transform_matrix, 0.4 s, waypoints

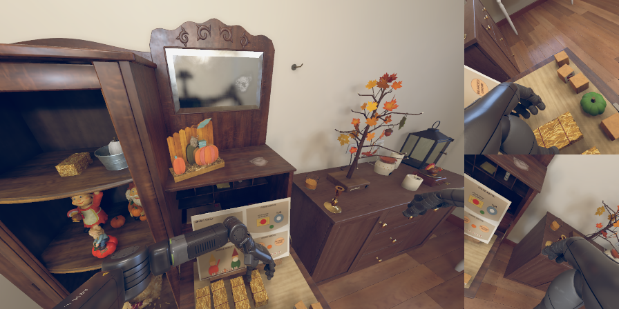R 314 -399 486, 0 0 -100, 99 14 0, 96, tips 15 -12 123, 21 106 124, 4 106 125, -13 107 122, -28 104 102. L 400 -74 108, -28 5 -96, -27 96 12, 59, tips 15 -10 125, 21 -83 125, 4 -84 125, -12 -84 121, -27 -86 109. Base. Camera 83 3 767, 89 6 -45, 7 -100 0
right matrix: -0.136 0.991 -0.002 0.314 0.991 0.136 0.004 -0.399 0.004 -0.001 -1.000 0.486; gripper: 0.096; thumb: 0.015 -0.012 0.123; index: 0.021 0.106 0.124; middle: 0.004 0.106 0.125; ring: -0.013 0.107 0.122; little: -0.028 0.104 0.102
left matrix: -0.923 -0.266 -0.278 0.400 -0.290 0.956 0.047 -0.074 0.253 0.124 -0.960 0.108; gripper: 0.059; thumb: 0.015 -0.010 0.125; index: 0.021 -0.083 0.125; middle: 0.004 -0.084 0.125; ring: -0.012 -0.084 0.121; little: -0.027 -0.086 0.109
base: 0.000 0.000 0.000

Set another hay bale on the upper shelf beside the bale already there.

right matrix: -0.136 0.991 -0.002 0.314 0.991 0.136 0.003 -0.398 0.003 -0.001 -1.000 0.486
left matrix: -0.912 -0.298 -0.282 0.391 -0.319 0.947 0.032 -0.068 0.257 0.119 -0.959 0.047; ring: -0.012 -0.085 0.121
